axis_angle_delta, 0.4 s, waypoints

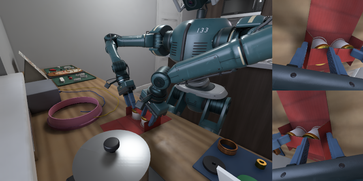R 386 -109 829, 8 53 -84, -12 -83 -54, 40. L 404 14 830, -5 -37 -93, -13 -92 37, 44. Base. Camera 744 344 1147, -60 -70 -38, -75 66 -3

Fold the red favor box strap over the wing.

right position: 0.3 -0.1 1.4; rotation: -0.37 0.55 -0.75 8.2; gripper: 4.7
left position: -1.2 1.3 1.9; rotation: 0.23 0.19 0.95 9.5; gripper: 5.3
base: 0.0 0.0 0.0
